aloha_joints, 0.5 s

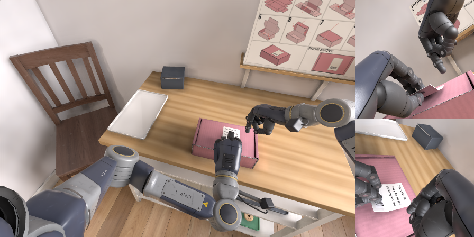R joints 54 65 -72 91 86 -64 -12, 536 -146 881, -2 27 -96, 73 66 17, 0, tips 21 44 80, 17 48 124, 6 43 75, -10 41 66, -22 39 60. L joints -1 49 -101 90 -47 -98 101, 489 -90 867, 86 -6 -50, -50 -5 -86, 0, tips 15 -39 123, 24 -49 125, 6 -51 124, -10 -43 56, -22 -42 51. Torso joints 475. Base. Head 12 46. Camera 112 15 1337, 68 14 -72, 21 -98 0
[-0.018, 0.861, -1.765, 1.574, -0.823, -1.717, 1.771, 0.00, 0.015, -0.039, 0.123, 0.024, -0.049, 0.125, 0.006, -0.051, 0.124, -0.010, -0.043, 0.056, -0.022, -0.042, 0.051, 0.937, 1.143, -1.252, 1.580, 1.503, -1.109, -0.214, 0.00, 0.021, 0.044, 0.080, 0.017, 0.048, 0.124, 0.006, 0.043, 0.075, -0.010, 0.041, 0.066, -0.022, 0.039, 0.060, 0.475, 0.000, 0.000, 0.000, 0.208, 0.802]

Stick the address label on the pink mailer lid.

[-0.022, 0.871, -1.772, 1.575, -0.811, -1.725, 1.775, 0.00, 0.016, -0.048, 0.121, 0.022, -0.045, 0.123, 0.006, -0.047, 0.122, -0.011, -0.042, 0.056, -0.021, -0.041, 0.052, 0.870, 1.102, -1.316, 1.609, 1.398, -1.025, -0.117, 0.00, 0.022, 0.044, 0.079, 0.017, 0.048, 0.124, 0.006, 0.043, 0.075, -0.010, 0.041, 0.066, -0.022, 0.039, 0.061, 0.474, 0.000, 0.000, 0.000, 0.207, 0.803]
